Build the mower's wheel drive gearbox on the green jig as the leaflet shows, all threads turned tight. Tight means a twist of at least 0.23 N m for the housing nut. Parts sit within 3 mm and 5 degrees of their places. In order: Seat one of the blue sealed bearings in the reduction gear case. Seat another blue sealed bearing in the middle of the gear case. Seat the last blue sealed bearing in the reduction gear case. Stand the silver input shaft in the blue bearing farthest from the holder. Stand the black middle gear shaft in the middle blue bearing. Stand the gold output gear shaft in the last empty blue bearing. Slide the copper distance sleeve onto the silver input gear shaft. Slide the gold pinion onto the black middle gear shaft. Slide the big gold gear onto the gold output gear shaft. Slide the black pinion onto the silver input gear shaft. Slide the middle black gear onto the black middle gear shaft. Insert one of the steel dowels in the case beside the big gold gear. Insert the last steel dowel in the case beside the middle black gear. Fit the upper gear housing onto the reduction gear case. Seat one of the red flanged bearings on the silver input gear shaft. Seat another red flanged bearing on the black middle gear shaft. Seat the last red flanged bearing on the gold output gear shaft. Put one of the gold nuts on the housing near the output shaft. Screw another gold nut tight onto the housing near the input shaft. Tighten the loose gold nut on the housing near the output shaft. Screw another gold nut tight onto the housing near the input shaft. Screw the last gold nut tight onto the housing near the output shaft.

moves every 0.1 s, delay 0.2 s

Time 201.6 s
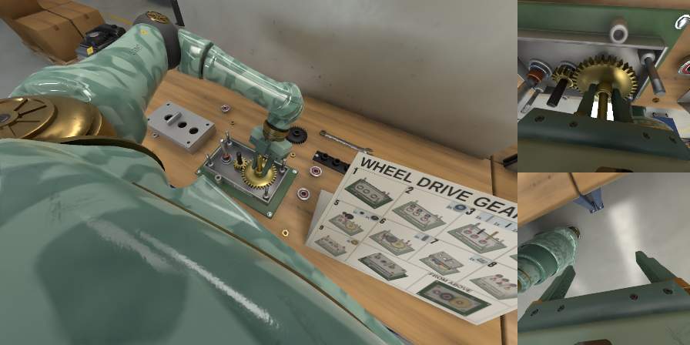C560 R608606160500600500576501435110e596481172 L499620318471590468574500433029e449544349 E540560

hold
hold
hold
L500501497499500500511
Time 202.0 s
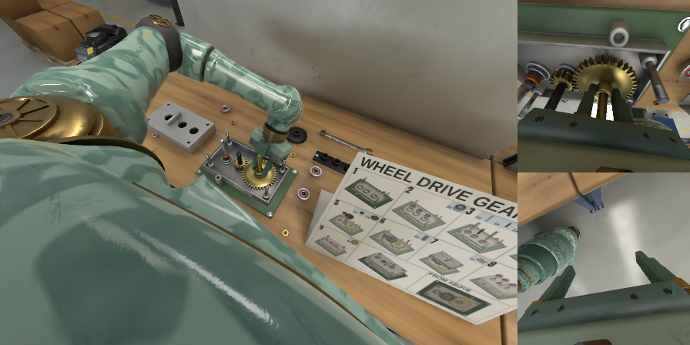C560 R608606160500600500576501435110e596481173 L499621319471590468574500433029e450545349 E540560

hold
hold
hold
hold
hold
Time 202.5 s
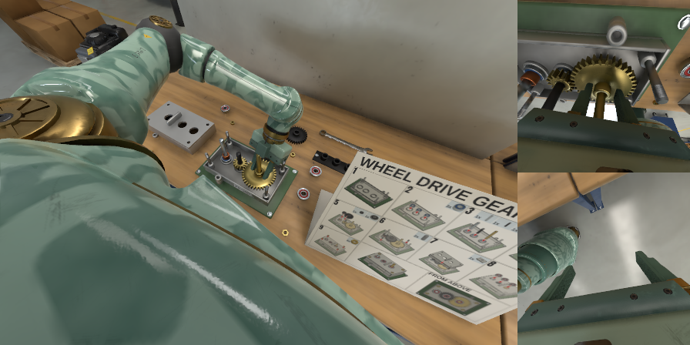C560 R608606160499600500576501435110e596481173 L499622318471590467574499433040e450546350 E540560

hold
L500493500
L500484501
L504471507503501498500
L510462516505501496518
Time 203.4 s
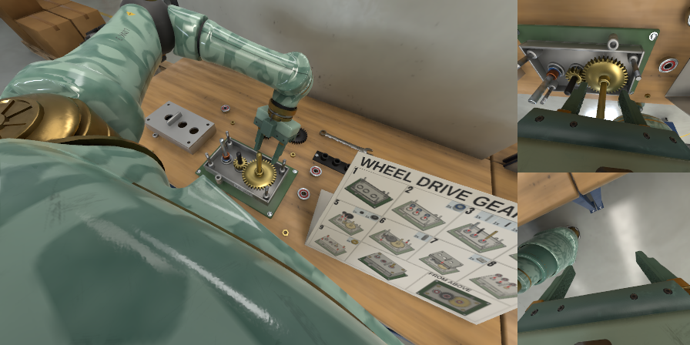C560 R608606160500600500576501435110e596481173 L506606328477594474573499431058e449537350 E540560

L505523563511503490500
L494535560511503490500
L488538551510502491500
L488535540508502492500
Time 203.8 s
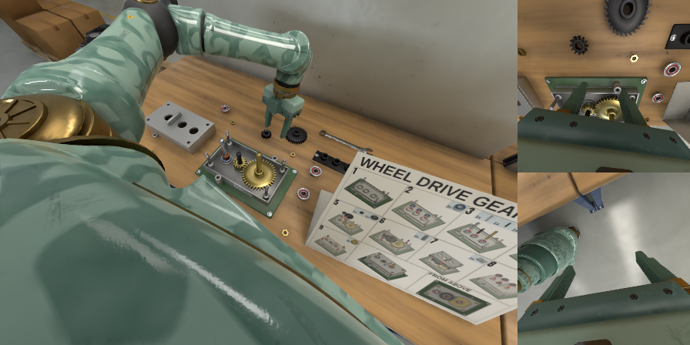C560 R608606160499600500576501435110e596481173 L512609353490599490570500428058e449538350 E540560

L491528525505501495500
L495520513503501497500
L498511505
hold
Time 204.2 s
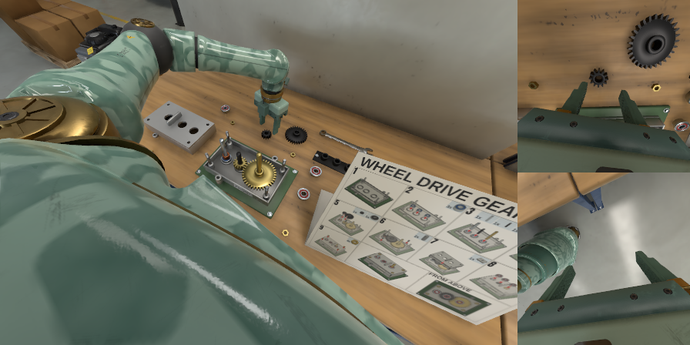C560 R608606160500600500576501435110e596481173 L508623368499600499568500427058e443547349 E540560

hold
hold
L499504501
L498509503501500499500
L498515503
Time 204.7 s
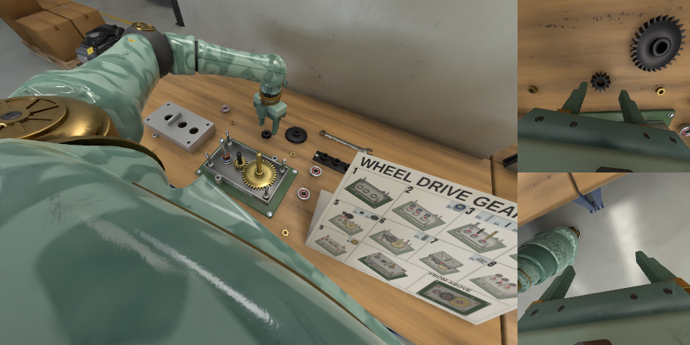C560 R608606160500600500576501435110e596481173 L508624369500600500568500426058e442548349 E540560

L498519503
L499517502
L499512501
hold
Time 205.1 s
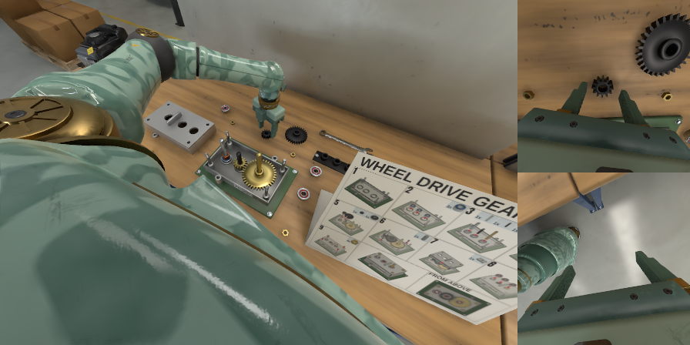C560 R608606160500600500576501435110e596481173 L507630370500600500568500426058e443551348 E540560

L500501499
hold
L500500500500500500460
L500500500500500500460
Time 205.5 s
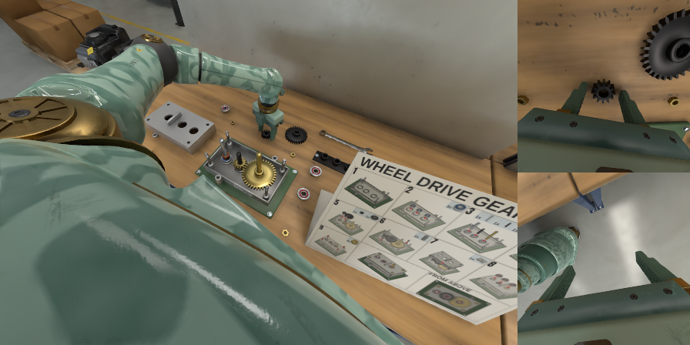C560 R608606160500600500576501435110e596481173 L507633370500600501568500426058e443552348 E540560

L500500500500499499460
L500500500500500500490
L499499500500500500490
L499499500500500500490
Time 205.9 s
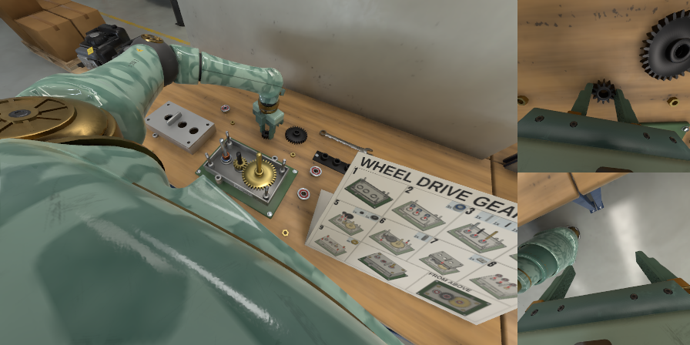C560 R608606160500600500576501435110e596481173 L507633370501600501568500427040e443552348 E540560

hold
hold
hold
hold
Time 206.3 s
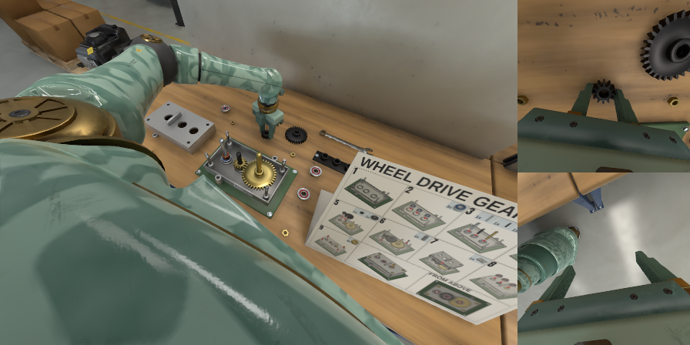C560 R608606160500600500576501435110e596481173 L507633370501600501568500427040e443552348 E540560

L500493500
L499486497
L495476487e488485500
L490470475e481481499
L485465461
L479466452500499501500
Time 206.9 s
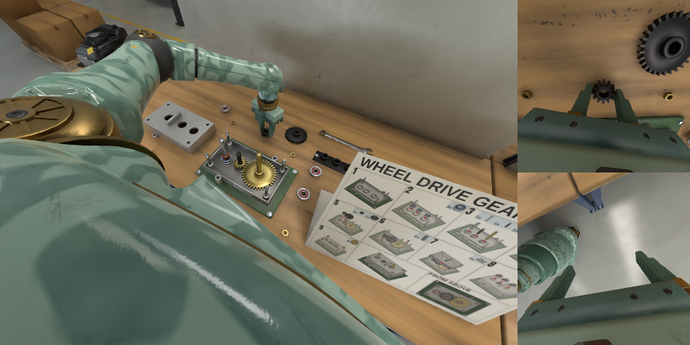C560 R608606160499600500576501435110e596481172 L506628368501600501568500427040e441550348 E540560

L471464452
L464463456
L456464464499499500500
L450466473
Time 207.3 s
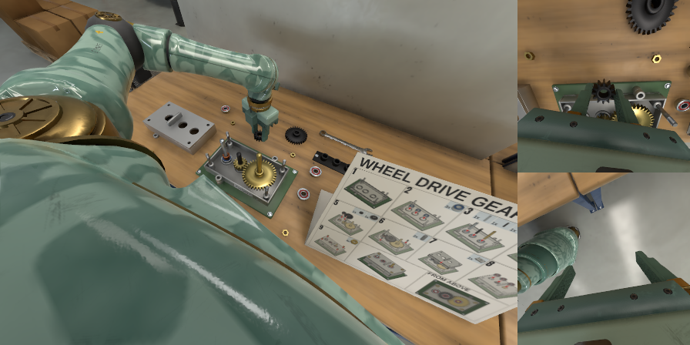C560 R608607160499600500576501435110e596481172 L498614351501600502569501427040e428542346 E540560

L451470481
L458476486
L471488490
L483499494
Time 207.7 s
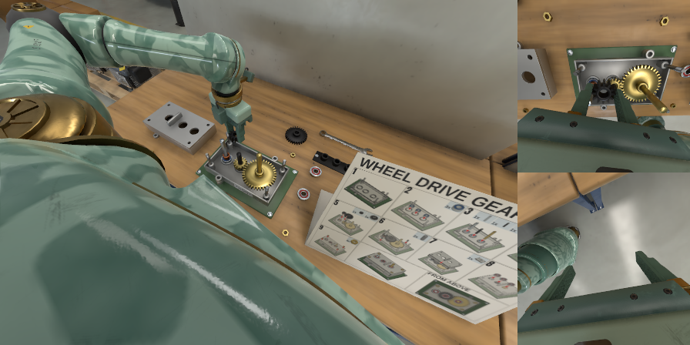C560 R608607160500600500576501435110e596481172 L480600339502600501569499428040e407537336 E540560

L492503498
hold
L499499500
hold
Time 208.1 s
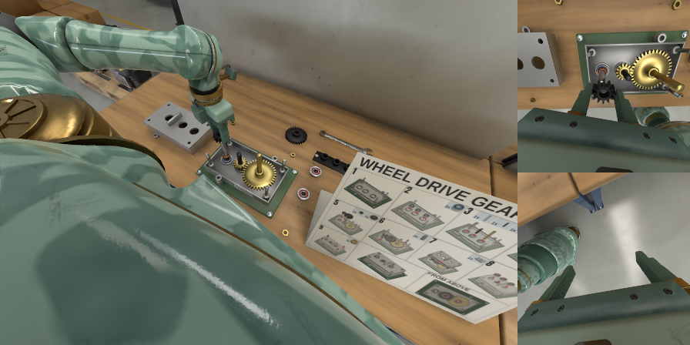C560 R608607160500600500576501435110e596481172 L471598336501600501569500428040e399537329 E540560

L500500500
L500502502
L500505503499500500500
L500506502
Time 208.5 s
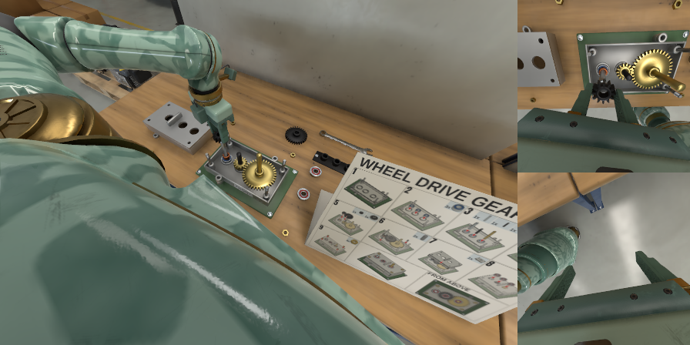C560 R608607160500600500576501435110e596481172 L471598336501600501569500428040e399537329 E540560

L500506501
L500507500
L500507500
hold
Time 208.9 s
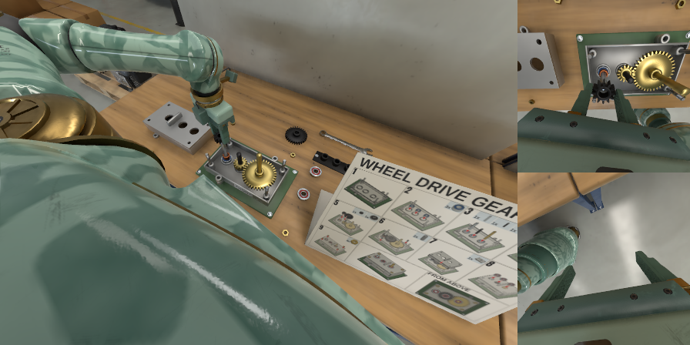C560 R608607160500600500576501435110e596481172 L471601337501600500569499428040e400537330 E540560

hold
hold
L499505499
L499513499
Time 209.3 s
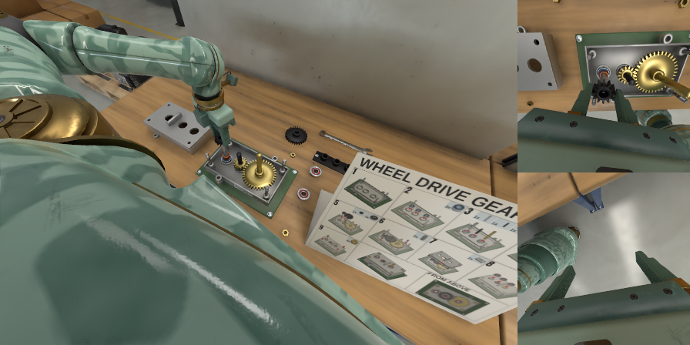C560 R608607160500600500576501435110e596481172 L471603337501600500569499428040e400537330 E540560

L500522500
L501528500
L500530500
L499527499
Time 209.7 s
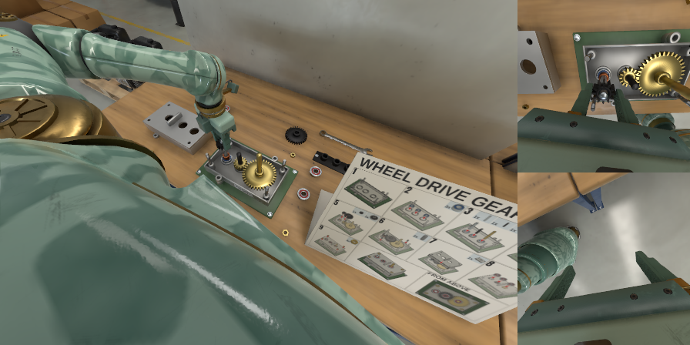C560 R608607160500600500576501435110e596481172 L471609337501600500569499428040e400538330 E540560

L499520499
L500513499
L500506500
hold
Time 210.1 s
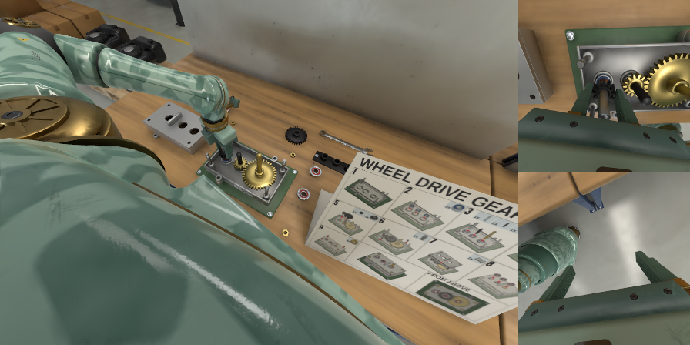C560 R608607160500600500576501435110e596481172 L471620337501600500569499428040e403540332 E540560

hold
L500501500500499500510
hold
hold
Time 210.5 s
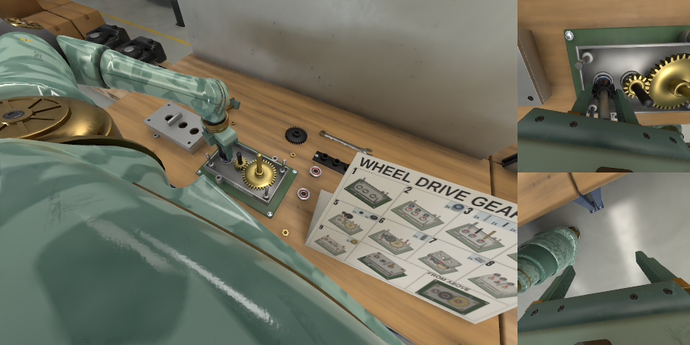C560 R608607160500600500576501435110e596481172 L471620337501600500569499428040e403541332 E540560

hold
hold
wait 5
L500492501
L501483501
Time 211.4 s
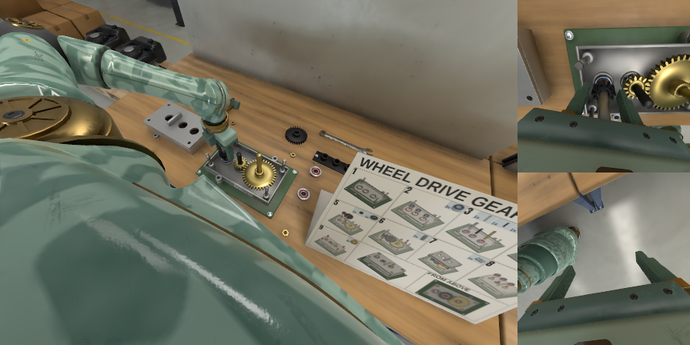C560 R608607160500600500576501435110e596481172 L471621337501600500570499428050e403541332 E540560

L507470503
L516462507500501501500
L534468517e530494523
L551483525
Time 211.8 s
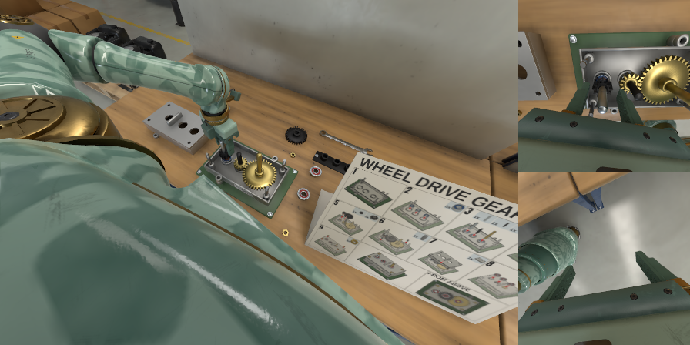C560 R608607160500600500576501435110e596481172 L473612338501600500570499428050e403539332 E540560

L561499530
L563511529
L563517529
L563519529500501499500
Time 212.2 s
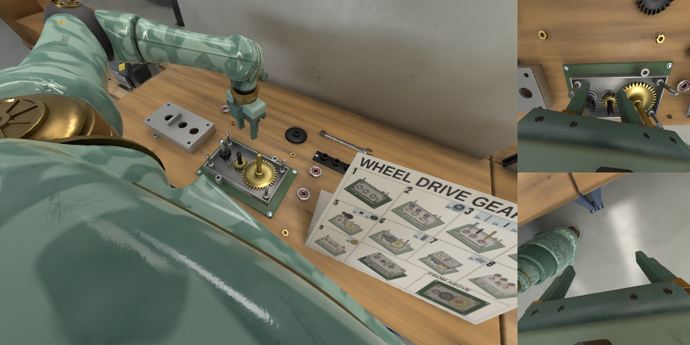C560 R608607160500600500576501435110e596481172 L493607348500600500569500428050e420538343 E540560

L564519530
L563519529
L557519526
L548518522
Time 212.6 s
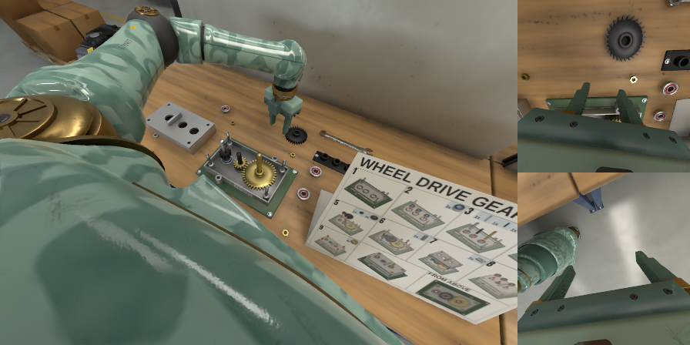C560 R608606160500600500576501435110e596481172 L520614361500600499569499427050e447542350 E540560

L531516515
L516515508
L505510504
L501504501
